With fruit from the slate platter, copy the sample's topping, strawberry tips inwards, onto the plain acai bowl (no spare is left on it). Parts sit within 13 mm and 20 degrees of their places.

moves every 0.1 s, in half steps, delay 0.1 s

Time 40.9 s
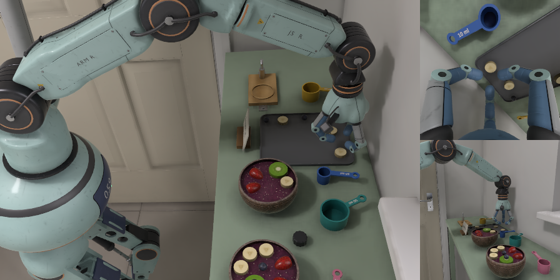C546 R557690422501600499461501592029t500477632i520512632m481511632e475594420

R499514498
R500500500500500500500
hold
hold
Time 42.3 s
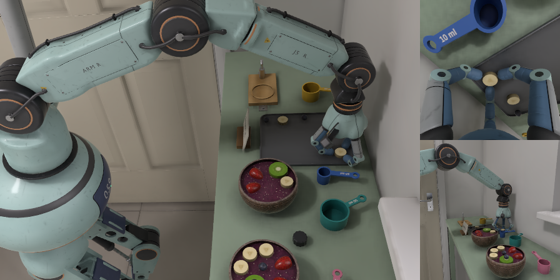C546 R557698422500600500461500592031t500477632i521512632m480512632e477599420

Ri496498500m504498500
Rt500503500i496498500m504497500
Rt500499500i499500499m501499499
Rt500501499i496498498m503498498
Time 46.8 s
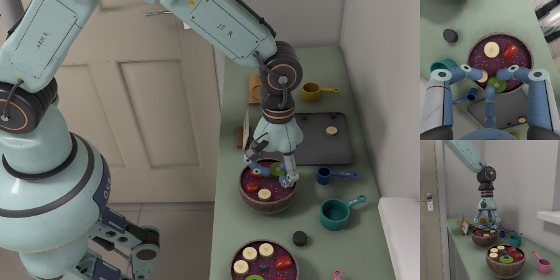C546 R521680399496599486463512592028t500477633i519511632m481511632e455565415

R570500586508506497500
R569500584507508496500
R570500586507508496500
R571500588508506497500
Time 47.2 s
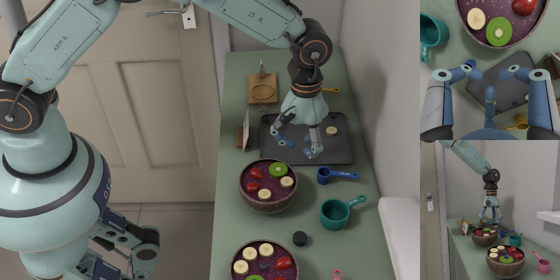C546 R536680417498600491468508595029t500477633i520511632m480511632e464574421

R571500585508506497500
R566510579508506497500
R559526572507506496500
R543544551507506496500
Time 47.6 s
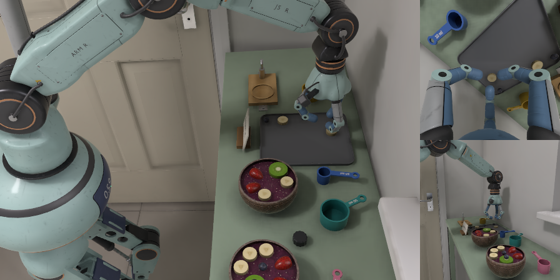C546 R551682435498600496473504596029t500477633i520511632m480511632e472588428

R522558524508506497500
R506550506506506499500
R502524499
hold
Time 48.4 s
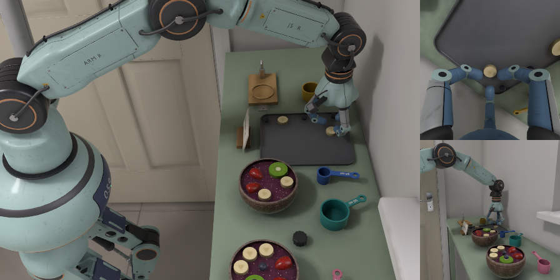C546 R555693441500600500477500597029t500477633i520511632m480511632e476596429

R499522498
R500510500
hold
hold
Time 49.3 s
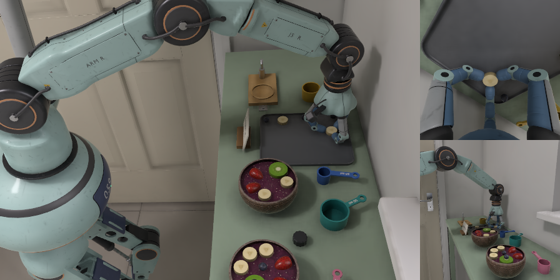C546 R555699440500600500477500597023t500481633i517510633m483510633e477599429

Rt500499500i499500500m501500500
Rt500501499i496498498m503498498
R500490500t500501498i496498497
R499470498t500503498i495497497m504497497
R490448487498504497500i496498498m504498498
R478430471497512495500
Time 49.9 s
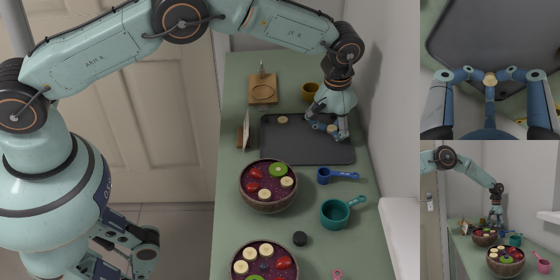C546 R555694440500600500478500597021t500481632i516509632m483509632e475594429

R463430452494518494500
R454446434492520495500
R448462424492520495500
R444476422492520495500
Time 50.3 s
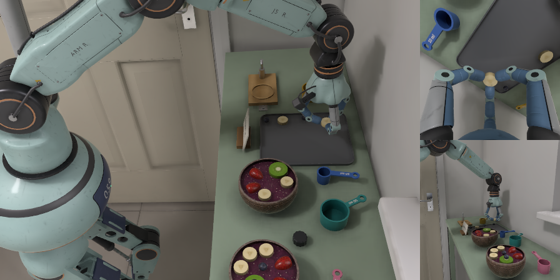C546 R548682430504600496489505599021t500481632i516509632m484509632e468580425

R442484418492520495500
R442492418494520494500
R442496418494518494500
R441498416493520493500
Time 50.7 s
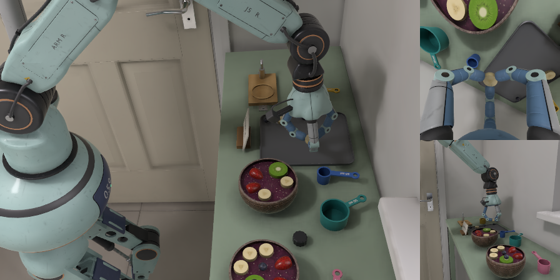C546 R535678411508599490506510599021t500482632i516509632m484509632e456565417

R442500418493520493500
R442500418494520494500
R449500426494518494500
R460502443493518493500
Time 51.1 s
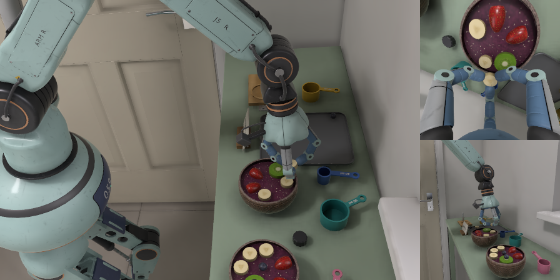C546 R522678392512598484521513597020t500482632i516509632m484509632e448558411

R473502465494516494500
R491500485498508497500i497497499
hold
R500500500
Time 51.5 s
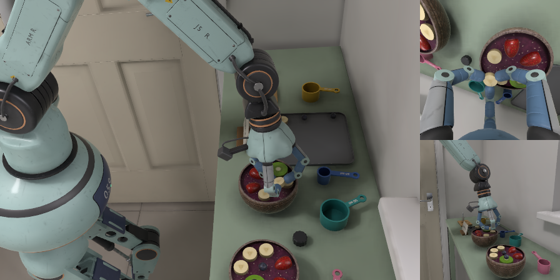C546 R517678386514597480530515594020t500482632i516509632m484509632e446557410

hold
R500510500498500501500
R501528502
R501536502
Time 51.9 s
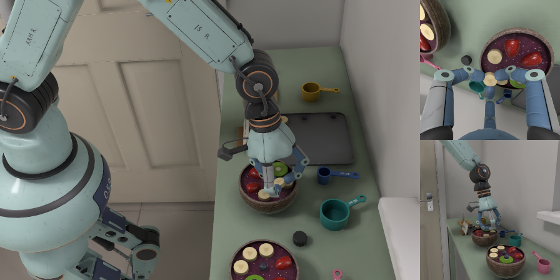C546 R517680386514597480530516594020t500482632i516508633m484509632e448558410

R500528500
R500516500
R500506500
hold
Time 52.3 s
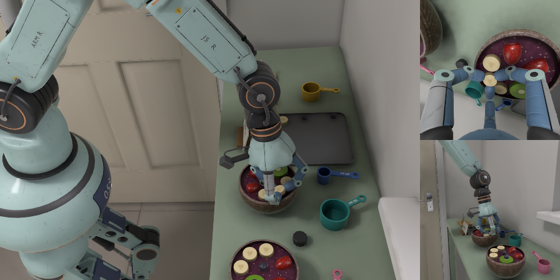C546 R517684386514597480530516594020t500482632i516508632m484509632e450560410

hold
R500500500
hold
hold
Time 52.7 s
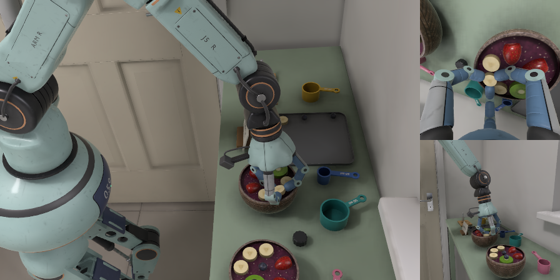C546 R517684386513597480530515594020t500481632i516508632m484509632e450560410

Ri497499498m502498499
Rt500501500i498499499m501499500
Rt500501500i499500500
Rt500498500i502501500m499501500
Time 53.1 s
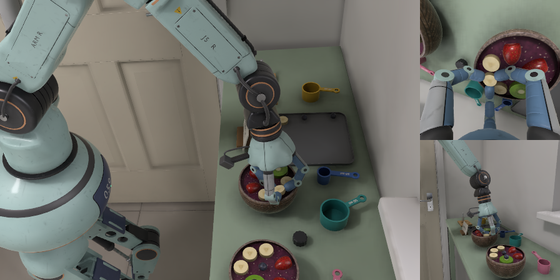C546 R517684386513597480530516594021t500481632i516508632m483509632e450560410

Rt500497499i503502500m498502499
hold
hold
R501496502
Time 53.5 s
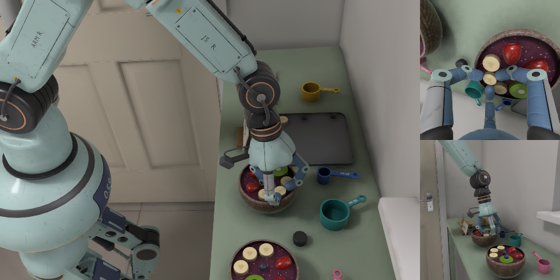C546 R517684386513597480530516594025t500478632i518509632m482511631e450560410

R505480509
R516472526501498502500t500500501i502501501m500500501
R535482556502492503500i501501500
R549494580504484507500m499500501
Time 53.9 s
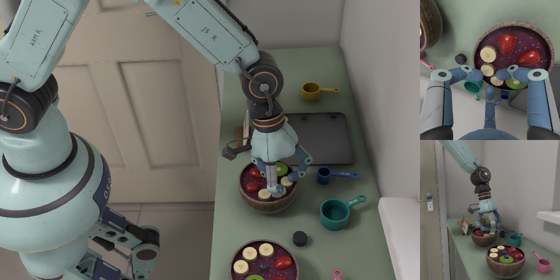C546 R521680392513597481527515595027t500478632i519510633m481511632e449559412

R557500592505482509500i500501500
R556500590506484506500
R553500589506484506500t500499500
R553500589506482506500
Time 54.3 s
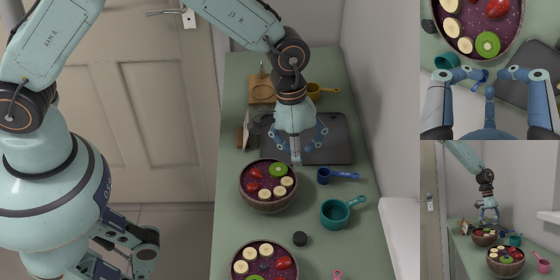C546 R533680412509599486514513598028t500478632i519511632m481511632e457566419

R555500588506482506500
R556500590506482506500
R555500588506482506500
R553500589506482506500
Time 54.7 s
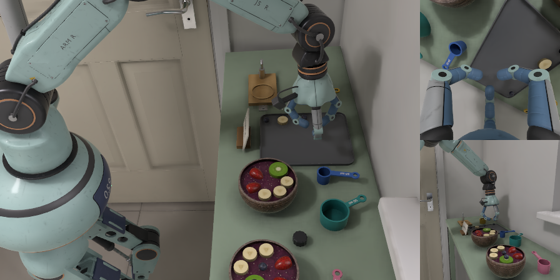C546 R545680431506599490500510600028t500477632i519511632m481511632e465576427

R556500590508484505500
R554508587508484505500
R546526575508482505500
R536542558508482505500
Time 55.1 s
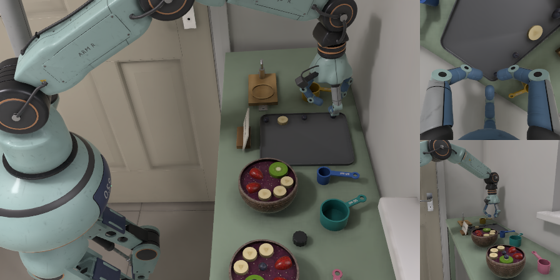C546 R554682448503600495489505599028t500477632i519511632m481511632e471587433

R521554530507482503500
R508550509506486501500
R502528499504492500500
hold
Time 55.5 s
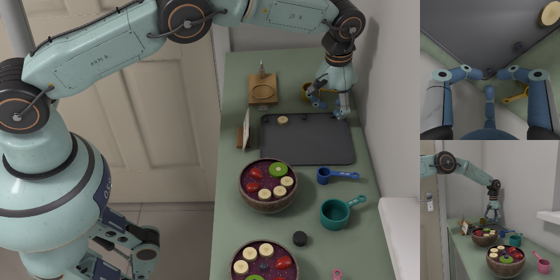C546 R558692454500600500477500597028t500477632i519511632m481511632e477602436

hold
hold
R502516499t500501500i499499500m501500500
R503530498t500503499i496498498m504498498
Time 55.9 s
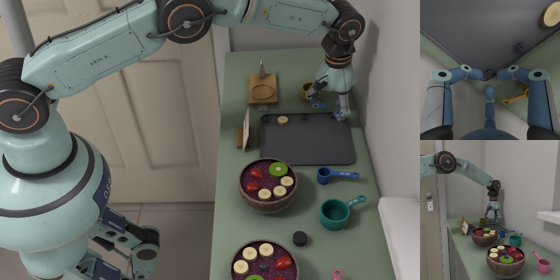C546 R558692454501600500477500597028t500477632i519511632m481511632e477602436

R502528499t500501499i498499499m502499499
R500518500t500503499i497498498m504498498
Rt500501500i500500501m500500501
R500504500t500502499i498499499m502499499
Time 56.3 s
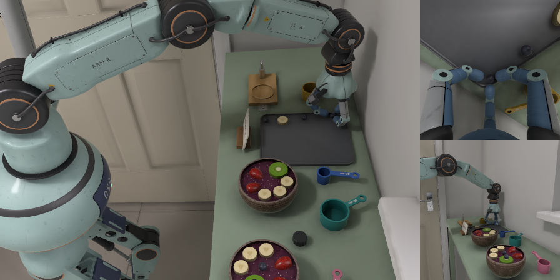C546 R558698454500600500477500597022t500480632i516509631m484509631e477605436

Rt500499501i501501501m499501501
Rt500500501i501501501m499501501
Rt500503501i499499501m501499501
R498500497t500502500i498499500m502499500
R496500493t500502499i496498499m504498499
R494502490t500502499i496498498m504498498
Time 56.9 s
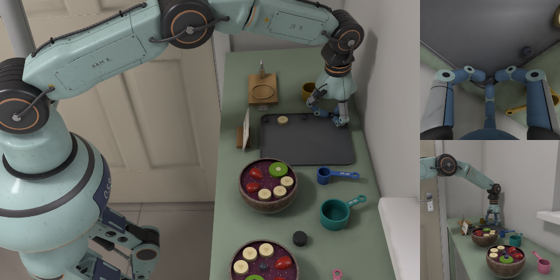C546 R558698453500600500477500597018t500482632i515509632m485509632e477604435

R494502490
R494502490t500500501i500500501m500500501
R496502490i502501502m498501502
R500502496
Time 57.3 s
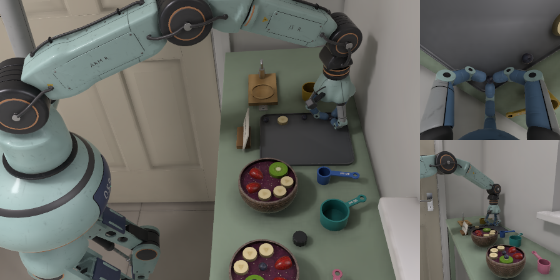C546 R557698451501600500477500597015t500483632i513508632m487508632e477602434

R502500503
hold
hold
hold
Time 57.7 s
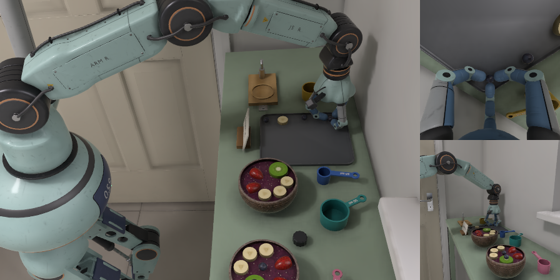C546 R557698451501600500477500597017t500483633i514508633m486508632e477603435

Rt500505500i496498500m504498500
hold
Rt500505500i496497500m504497500
Rt500499500i500500499m504497500
R500502500t500501498i497498497m502499498
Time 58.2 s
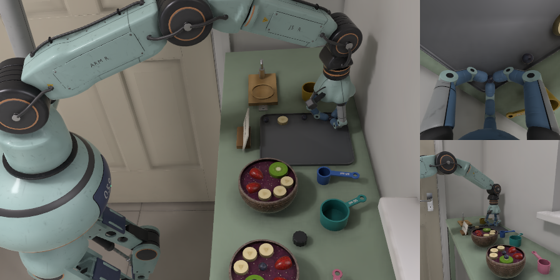C546 R557698451501600500477500597011t500486633i512507633m488507633e477603435

Rt500503498i496497497m503498497
R499488498t500503498i497498498m502499497
R499466498499502503500t500502499m502499499
R489444486499508503500m502499499
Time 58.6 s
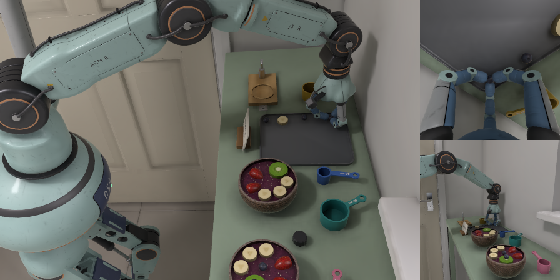C546 R557695451500600500477500597011t500486632i512507632m489506632e477601434

R471430464500520500500
R454430441500530500500
R442446425500536500500
R438466419500540500500
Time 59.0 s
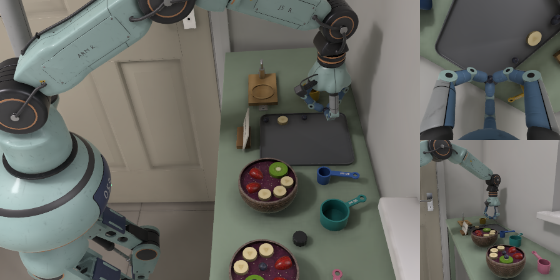C546 R548681440500600500497500600011t500486632i512507632m489506632e469582428

R437478417501542502500t500502499
R435486413499544503500m503499498
R432492413498546501500i497498498
R433496414498546501500t500503498
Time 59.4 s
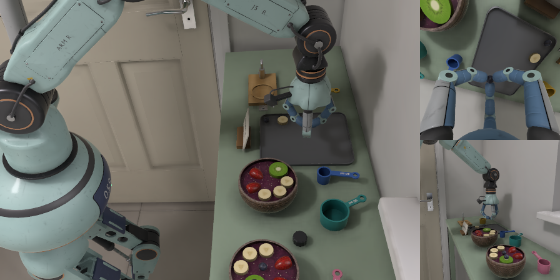C546 R536678424500600500525500597011t500486632i512507632m489506632e461571421

R432498413501546502500t500502499i497498499
R433500410501544502500i498498499m502499499
R434500412498542501500
R440500422498538501500
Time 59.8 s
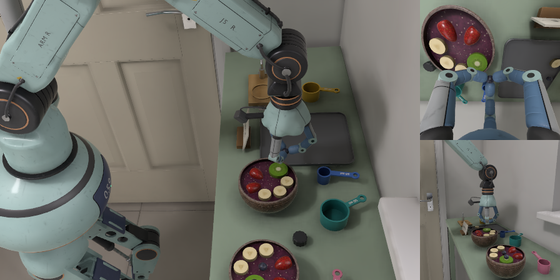C546 R519678402500600500559500580011t500486632i512507633m489507632e451560412

R451500436498534501500
R466500457498524501500
R487500482
R498500497501502502500
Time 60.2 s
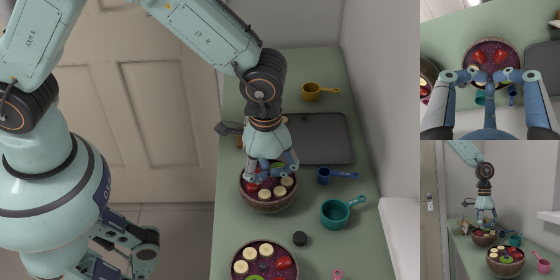C546 R512678392500600500573500569011t500486632i512507633m489507632e447557408

hold
hold
R501520502
R501536502
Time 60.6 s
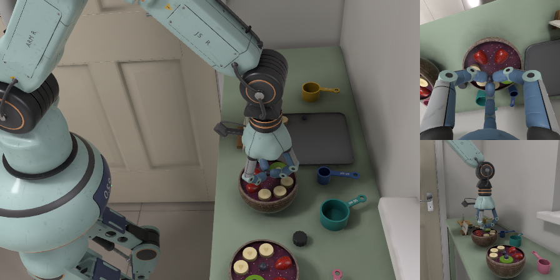C546 R512679393500600500573500568011t500486632i512507633m489507632e448558408

R501536502
R503522501499500498500
R500510500
hold
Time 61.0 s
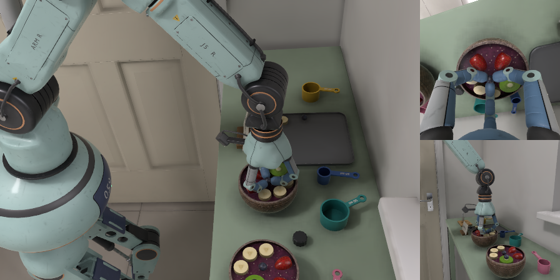C546 R512684393500600500573500568011t500486632i512507633m489507632e450561408

hold
hold
hold
Rt500501499i498499499m501499499
Rt500501500i499500500m500499500
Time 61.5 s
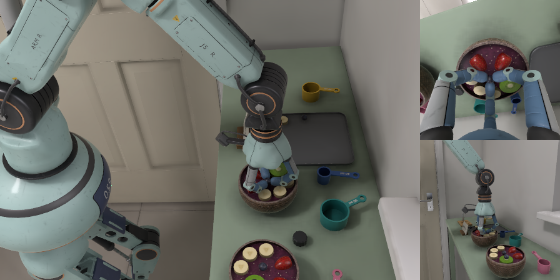C546 R512684393500600500573500568011t500486632i512507633m489507632e450561408

Rt500498500i501501500m499501500
Rt500496500i503502500m497502500
hold
Rt500498500m497502500
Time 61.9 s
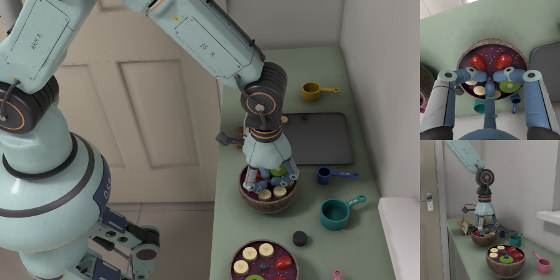C546 R512684393500600500573500568015t500484633i514508633m487507632e450561408

hold
hold
R501496502
R501482506
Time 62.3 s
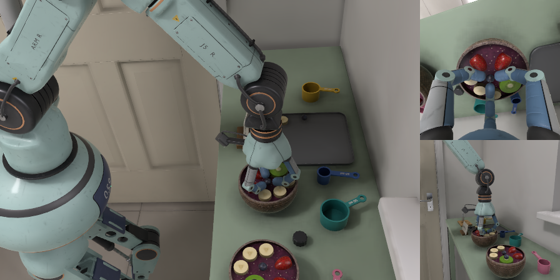C546 R512684393500600500573500568019t500482633i515509633m485509633e450561408

R507472519500496500500
R524480551500486500500
R538492580500478500500
R542498591500474500500
